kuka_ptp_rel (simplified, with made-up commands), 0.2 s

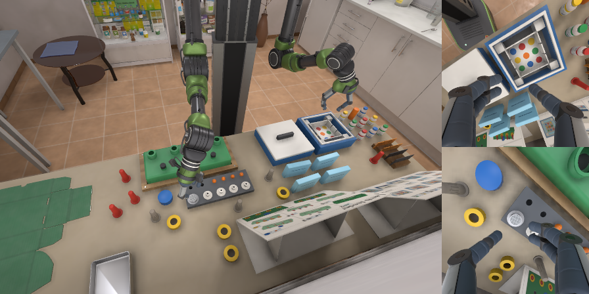R joints 0 31 60 -26 -60 -138, 708 -257 108, 0 0 -100, -82 58 0, 43, tips 0 -31 145, 12 30 146, -12 29 146. L joints 20 -6 129 -29 -93 -141, 396 390 217, 0 0 -100, 37 93 0, 44, tips 0 31 145, 12 -30 147, -12 -30 147. Torso joints 773. Base. Camera 1077 -208 814, -62 9 -78, 9 99 4

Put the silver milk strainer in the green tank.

R: PTP_REL {A1 0.02, A2 0.11, A3 -1.13, A4 -0.25, A5 0.92, A6 0.49}
R: GRIP(43.2)
L: GRIP(44.5)
